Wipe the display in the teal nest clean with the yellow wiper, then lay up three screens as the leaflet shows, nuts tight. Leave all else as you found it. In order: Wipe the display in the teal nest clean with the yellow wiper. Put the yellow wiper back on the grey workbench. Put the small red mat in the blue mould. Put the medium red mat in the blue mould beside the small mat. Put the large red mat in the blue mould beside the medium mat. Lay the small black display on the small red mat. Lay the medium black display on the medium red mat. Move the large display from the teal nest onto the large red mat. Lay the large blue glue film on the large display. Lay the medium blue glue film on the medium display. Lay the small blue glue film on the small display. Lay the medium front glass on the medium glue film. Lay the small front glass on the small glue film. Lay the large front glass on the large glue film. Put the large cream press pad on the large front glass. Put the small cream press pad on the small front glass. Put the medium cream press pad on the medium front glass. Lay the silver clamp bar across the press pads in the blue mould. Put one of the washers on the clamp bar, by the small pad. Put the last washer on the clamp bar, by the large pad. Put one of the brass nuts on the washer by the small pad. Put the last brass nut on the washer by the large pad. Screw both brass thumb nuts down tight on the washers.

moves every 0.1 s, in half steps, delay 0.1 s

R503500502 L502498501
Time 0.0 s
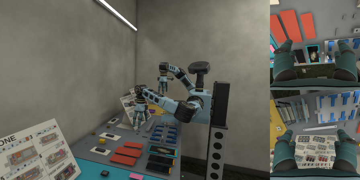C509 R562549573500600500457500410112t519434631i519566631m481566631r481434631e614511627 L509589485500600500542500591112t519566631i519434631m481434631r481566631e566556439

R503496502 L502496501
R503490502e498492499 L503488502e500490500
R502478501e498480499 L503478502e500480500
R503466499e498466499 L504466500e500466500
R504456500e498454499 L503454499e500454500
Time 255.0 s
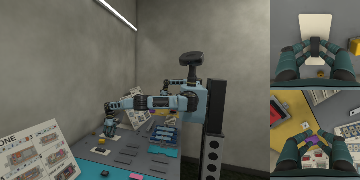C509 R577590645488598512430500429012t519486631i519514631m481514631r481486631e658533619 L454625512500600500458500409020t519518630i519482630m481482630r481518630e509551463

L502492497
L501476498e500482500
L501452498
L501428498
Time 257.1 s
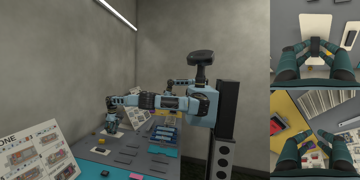C509 R583589629487598513430500428012t519486631i519514631m481514631r481486631e663533605 L460611496500600500458500409020t519518630i519483630m481482630r481518630e515544445

hold
hold
hold
hold
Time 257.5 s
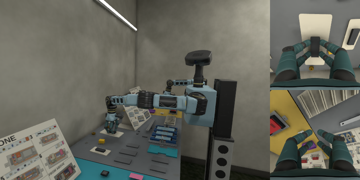C509 R583589630487598512430500428012t519486631i519514631m481514631r481486631e664533604 L460610497500600500458500409020t519518630i519483630m481482630r481518630e515543445

hold
hold
hold
hold
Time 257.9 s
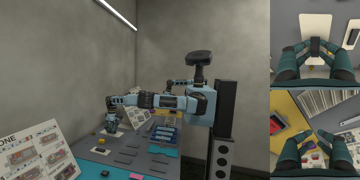C509 R582590630488598512430500428012t519486631i519514631m481514631r481486631e664533605 L460611497500600500458500409020t519518630i519483630m481482630r481518630e515543445

hold
hold
L516498505
L533498510
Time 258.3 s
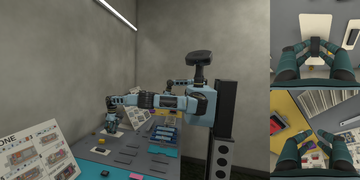C509 R582590630488598512430500428012t519486631i519514631m481514631r481486631e664533605 L460611497500600500458500409020t519518630i519483630m481482630r481518630e515543445

L565496524500498500500
L593494536
L614492546499496497500
L627492552499496497500e503472490
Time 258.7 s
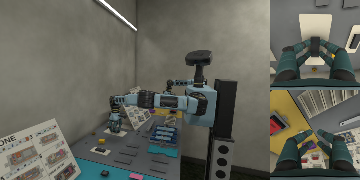C509 R582590630488598512430500428012t519486631i519514631m481514631r481486631e664533605 L470610501499600500459500409020t519518630i519483630m481482630r481518630e515541440

L632492555499496497500
L634492556499496497500
L637494555500496496500
L637494555500496496500
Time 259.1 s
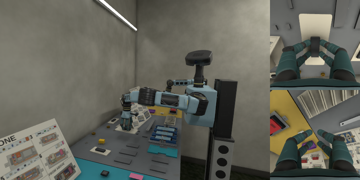C509 R583590630488598512430500428012t519486631i519514631m481514631r481486631e664533605 L490609511500600499461499408020t519518630i519483630m481482630r481518630e516537441

L637494555
L636492557499496497500e507482548
L636492557499496497500e509482556
L636492557499496497500e511486564
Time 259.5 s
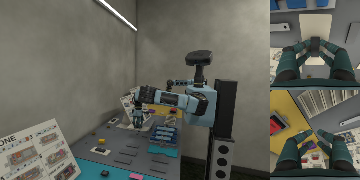C509 R582590630488598512430500428012t519486631i519514631m481514631r481486631e664533605 L515608522501600499463500407020t519518630i519483630m481482630r481518630e516534448

L636492557499496497500e515486569
L635492554501496498500
L635492554501496498500
L635492554501496498500
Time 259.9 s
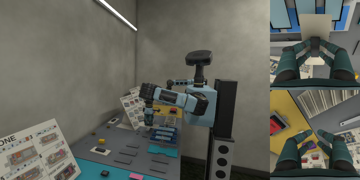C509 R582590630488598512430500428012t519486631i519514631m481514631r481486631e664533605 L533607530501600499465499406020t519518630i519483630m481482630r481518630e519532459

L636494557499496497500
L634494556500496496500e543498593
L623502552
L609512543501498498500
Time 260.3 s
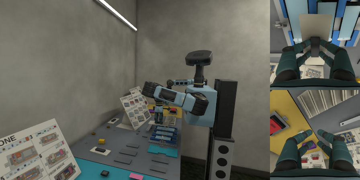C509 R582590630488598512430500428012t519486631i519514631m481514631r481486631e664533605 L557607540503600498467499406020t519518630i519483630m481482630r481518630e525532474

L579536531501498498500
L552556519
L525558508
L511548502
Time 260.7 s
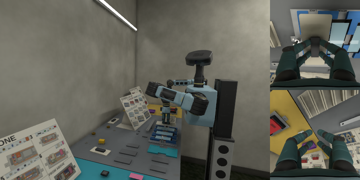C509 R583590630488598512430500428012t519486631i519514631m481514631r481486631e663533605 L568614545503600498468499405020t519518630i519483630m481482630r481518630e530536482

L503528499
hold
hold
hold
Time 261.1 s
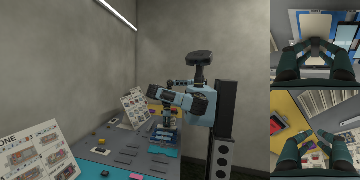C509 R583590630487598512430500428012t519486631i519514631m481514631r481486631e664533605 L568618545503600499468500405020t519518630i519483630m481482630r481518630e530538483

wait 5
L499506497502498501500
L498514496
L498516496
L499512497
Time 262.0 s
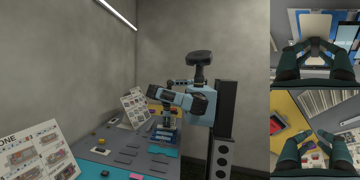C509 R583590630488598512430500428012t519486631i519514631m481514631r481486631e664533605 L568619545503600499469500405020t519518630i519483630m481482630r481518630e530538483

L500508500
hold
hold
L499500497
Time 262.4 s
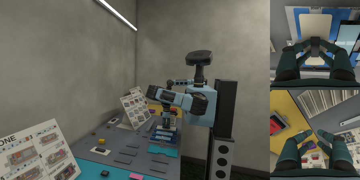C509 R582590630488598512430500428012t519486631i519514631m481514631r481486631e664533605 L567621545503600499469500405020t519518630i519483630m481482630r481518630e530539483

hold
L499500497499500502500
L499502497501500503500
L501502498
L501502498502500504500
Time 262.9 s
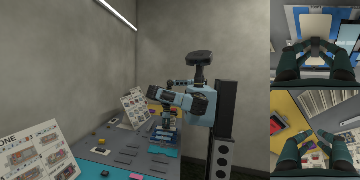C509 R583590630487598512430500428012t519486631i519514631m481514631r481486631e664533605 L567621545502600499469500405020t519518630i519483630m481482630r481518630e530539483

L502502497
L502502497501500503500e506492506
L501502498501500503500
hold
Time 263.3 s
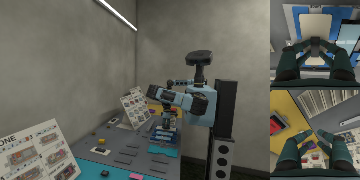C509 R582590630488598512430500428012t519486631i519514631m481514631r481486631e664533605 L567621545500600500469500405020t519518630i519483630m481482630r481518630e531538484

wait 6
L501498498
hold
hold
hold
Lt500496499i500506499m500505499r500493498
Lt500499500i500501500m500501500r500499500
Lt500502500i500498500m500498500r500502500
Lt500504500i500497500m500497500r500504500
Lr500503500
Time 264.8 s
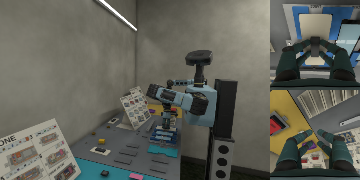C509 R582590630487598512430500428012t519486631i519514631m481514631r481486631e664533605 L567621545500600500469500405025t519521630i519480630m481480630r481521630e531538484

Li500498500
Lt500501500i500497500m500498500r500502500
hold
L501496498
L502484497m500499500
L500462496t500501500
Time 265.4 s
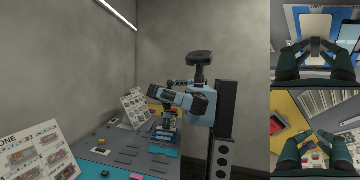C509 R582590630488598512430500428012t519486631i519514631m481514631r481486631e664533605 L567620545500600500469500405030t519523630i519477630m481477630r481523630e531537484

L500436496t500501501m500499501r500501501
L492422490i500500501r500500501
L474430480
L450452463
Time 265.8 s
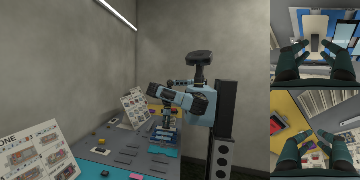C509 R583590630487598512430500428012t519486631i519514631m481514631r481486631e664533605 L566610544500600500469500405031t519524631i519477631m481476631r481524631e529533480

L421474444500502500500e461480428
L400490429e455486411
L387500420e455492399
L384502418e460498395
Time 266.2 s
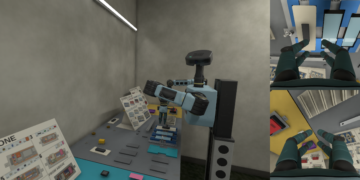C509 R582590630487598512430500428012t519486631i519514631m481514631r481486631e664533605 L552607535500600501468501405031t519524631i519477631m481476631r481523631e522530467

L380504416497502501500e467502395
L380504416e474504394
L381504414497504501500e481506398
L381504414e488508402
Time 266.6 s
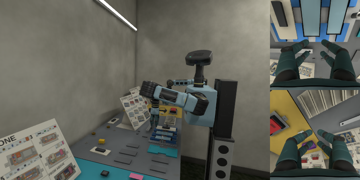C509 R582590630487598512430500428012t519486631i519514631m481514631r481486631e664533605 L535607523500600501467501406031t519524631i519477631m481476631r481523631e517531449

L381504414e494510408
L380504416499502502500e499510411
L379504414e503512420
L380504416499502502500e505512429
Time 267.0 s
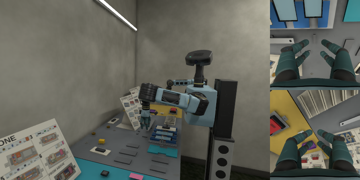C509 R582590630487598512430500428012t519486631i519514631m481514631r481486631e664533605 L513608508500600500466501406031t519524631i519477631m481476631r481523631e517532434

L379504414e507514437
L380504416499502502500e507512448
L380504416
L380504416499502502500
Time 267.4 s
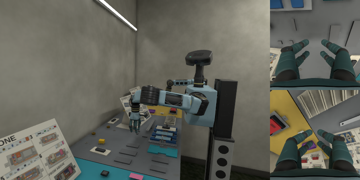C509 R582590630487598512430500428012t519486631i519514631m481514631r481486631e664533605 L496609497500600500465500406031t519524631i519477631m481476631r481523631e518534425

L380504416
L380504416499502502500
L380504416
L380504416501502503500e497514505
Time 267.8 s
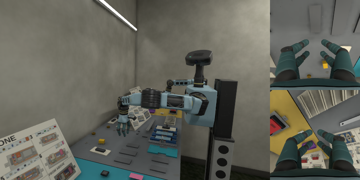C509 R582590630487598512430500428012t519486631i519514631m481514631r481486631e664533605 L474609482501600500464500407031t519524631i519477631m481476631r481523631e518538421

L380504416
L385502419499502502500
L397502427499502502500
L413502439
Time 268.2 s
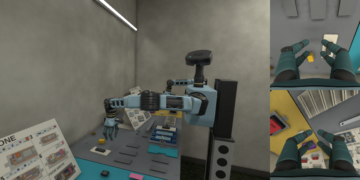C509 R582590630487598512430500428012t519486631i519514631m481514631r481486631e664533605 L458610470501600501463501407031t519524631i519477631m481476631r481523631e517541425

L438502456
L459502471
hold
hold
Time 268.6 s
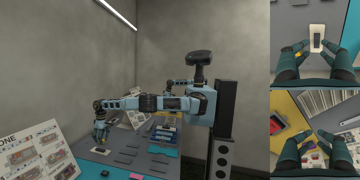C509 R582590630488598512430500428012t519486631i519514631m481514631r481486631e664533605 L447611463501600501462501407031t519524631i519477631m481476631r481523631e516544431

hold
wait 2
L501498498
hold
hold
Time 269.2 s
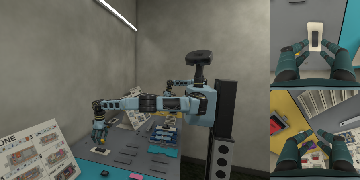C509 R582590630488598512430500428012t519486631i519514631m481514631r481486631e664533605 L446610463500600500462500407031t519524631i519477631m481476631r481523631e516544431

L503514499500502500500
L503534499
L503560499
L502576497
L502570497
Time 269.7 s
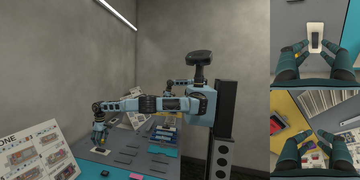C509 R582590630487598512430500428012t519486631i519514631m481514631r481486631e664533605 L447618463500600500462500408031t519524631i519477631m481476631r481523631e515548432

L503554499
L503532499
hold
hold
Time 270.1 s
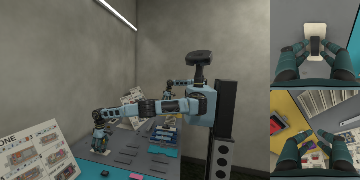C509 R582590630487598512430500428012t519486631i519514631m481514631r481486631e664533605 L447625463500600500462500408031t519524631i519477631m481476631r481523631e515552434

hold
hold
Lt500494500i500506500m500506500r500495500
hold
Lt500494500i500506500m500506500r500494500
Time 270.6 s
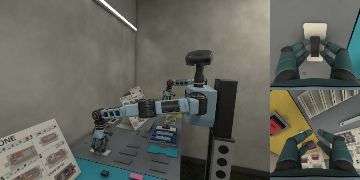C509 R583590630487598512430500428012t519486631i519514631m481514631r481486631e664533605 L447625463500600500462500408024t519520631i519480631m481480631r481520631e515552434

Lt500498499i500504499m500503499r500497499
Lt500495498i500508497m500507497r500493497
Lt500492497i500513495m500512495r500488495
L501498498t500491497i500513495m500513495r500487495
L501484498m500512496r500488496
L501466498e501476494
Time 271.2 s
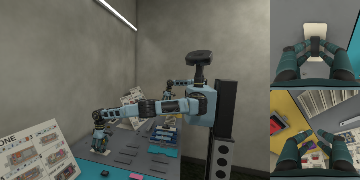C509 R582590630488598512430500428012t519486631i519514631m481514631r481486631e664533605 L447624463500600500462500408019t519518631i519482631m481483630r481518630e515552434

L504436498
L511416502
L533416515
L557432529
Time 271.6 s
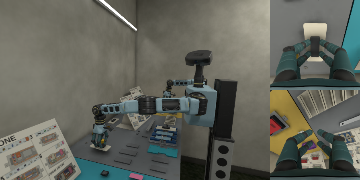C509 R582590630488598512430500428012t519486631i519514631m481514631r481486631e664533605 L448614464500600500462500408019t519518631i519482631m481483630r481518630e516545430

L588452547499498497500
L609464560e518458450
L624470566499496497500e513464461
L631474570e513468470
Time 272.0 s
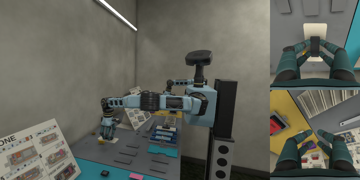C509 R582590630488598512430500428012t519486631i519514631m481514631r481486631e664533605 L465607474499600499463499407019t519518631i519482631m481483630r481518630e518538421

L635476570500498496500e511470481
L634480568500498496500
L637484562500498496500
L640488554500498496500
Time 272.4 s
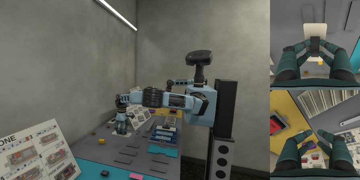C509 R582590630488598512430500428012t519486631i519514631m481514631r481486631e664533605 L484604484500600499464499407019t519518631i519482631m481483630r481518630e520534418

L644494548500498496500
L645500541500498496500e501484505
L647504538500496496500e499484513
L648506536e497484521
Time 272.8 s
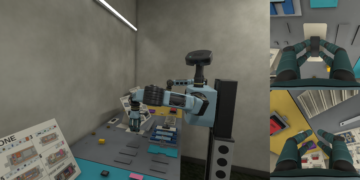C509 R582590630488598512430500428012t519486631i519514631m481514631r481486631e664533605 L509603492501600499466500406019t519518631i519482631m481483630r481518630e521531419

L649508535e494484534
L649508535500498496500
L648508532
L646508532500498496500
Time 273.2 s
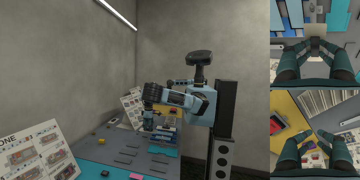C509 R582590630488598512430500428012t519486631i519514631m481514631r481486631e664533605 L530605498502600499467500406019t519518631i519482631m481483630r481518630e519529425

L638514530500498496500
L624524526
L594544518499498497500e491510574
L561562511e493518563
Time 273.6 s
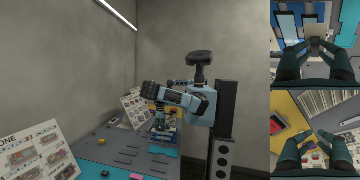C509 R583590630488598512430500428012t519486631i519514631m481514631r481486631e664533605 L550608502503600498468499405019t519518631i519482631m481483631r481518630e518528437

L533562503
L516550500
L507530500
hold
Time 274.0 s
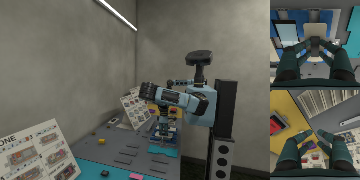C509 R582590630488598512430500428012t519486631i519514631m481514631r481486631e664533605 L554617503504600498468499405019t519518631i519482631m481483631r481518630e517532443

hold
hold
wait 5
L499506497
L498512496501500498500
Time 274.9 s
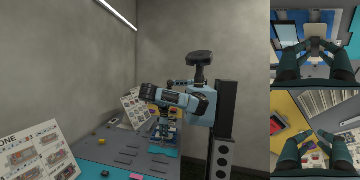C509 R582590630488598512430500428012t519486631i519514631m481514631r481486631e664533605 L554618503504600498468500405019t519518631i519482631m481483631r481518630e517532443

L498516496
L499512497
L503508499
hold
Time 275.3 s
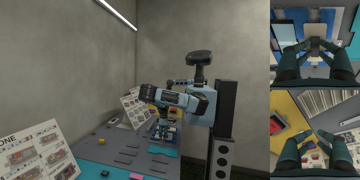C509 R582590630487598512430500428012t519486631i519514631m481514631r481486631e664533605 L553620503504600499468500405019t519518631i519482631m481483631r481518630e516533443

L500504500
hold
L498504499500500500500
L498504499502500501500
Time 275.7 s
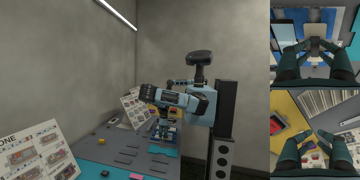C509 R583590630487598512430500428012t519486631i519514631m481514631r481486631e663533605 L553620503503600498468500405019t519518631i519482631m481483631r481518630e516533444

hold
L501504498502500501500
L501502498502500504500
L501502498
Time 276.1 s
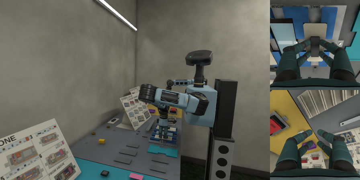C509 R583590630488598512430500428012t519486631i519514631m481514631r481486631e663533605 L553621503502600499468500405019t519518631i519482631m481482631r481518630e516534444

L501502498
L501502498501500503500
hold
L501502498501500503500
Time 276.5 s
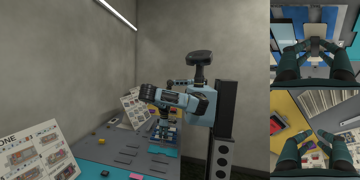C509 R583590630487598512430500428012t519486631i519514631m481514631r481486631e663533605 L553621503500600500468500405019t519518631i519482631m481483631r481518630e516533445

hold
hold
hold
hold
hold
hold
hold
L501500498
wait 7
Lt500495498i500509497m500508497r500492497
Lt500498499i500503499m500502499r500498499
Lt500501500i500499500m500499500r500501500
Lt500503500i500496500m500497500r500503500
Lm500497500
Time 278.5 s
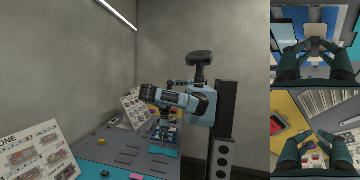C509 R582590630487598512430500428012t519486631i519514631m481514631r481486631e664533605 L553621504500600500468500405024t519520631i519480631m481480631r481520631e516533445

Lt500502500r500502500
L501496498r500501500
L502484497
L500466496i500499500m500499500
L499440497t500501500i500499500m500499500
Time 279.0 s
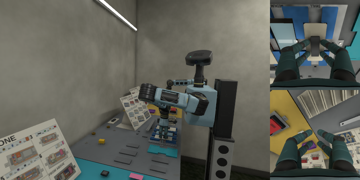C509 R582590630488598512430500428012t519486631i519514631m481514631r481486631e664533605 L553619503500600500468500405027t519521631i519479631m481479631r481522631e517532444

L490422497501496498500t500508500i500492500m500492500r500508500
L469430493505486491500i500492500m500492500
L442450489509472484500t500506500
L406474482514458476500
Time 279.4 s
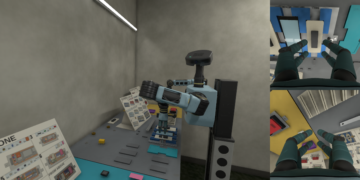C509 R583590630487598512430500428012t519486631i519514631m481514631r481486631e664533605 L549608503503600502474503403041t519529631i519471631m481472631r481528631e518529435

L380492478517446471500m500498500e515532381
L362502474519438467500
L356506473519434467500
L354506472519434467500
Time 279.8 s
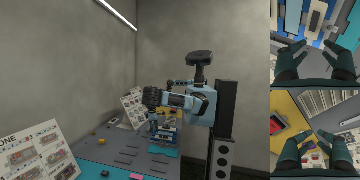C509 R582590630487598512430500428012t519486631i519514631m481514631r481486631e664533605 L526607500520596518512516402043t519530631i519470631m481470631r481529631e520535417

L355508470520432466500
L355508470520432466500
L354508472520432466500e508532479
L354508472521434468500
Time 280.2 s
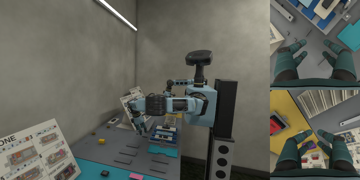C509 R582590630487598512430500428012t519486631i519514631m481514631r481486631e664533605 L503609496529588537551519416043t519530631i519470631m481470631r481530631e523542409

L354508472521432468500
L356506473521432468500
L357508474519432467500
L357508474520432466500e483536541
